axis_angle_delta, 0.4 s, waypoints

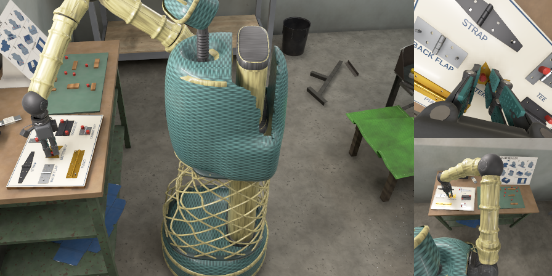R 642 166 50, 0 0 -100, 42 -91 0, 20. Base. Camera -41 1354 1208, 4 -74 -67, -100 -5 0

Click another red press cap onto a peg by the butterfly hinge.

position: -0.1 -3.3 2.4; rotation: -0.94 -0.34 0.05 0.1; gripper: 2.6
base: 0.0 0.0 0.0
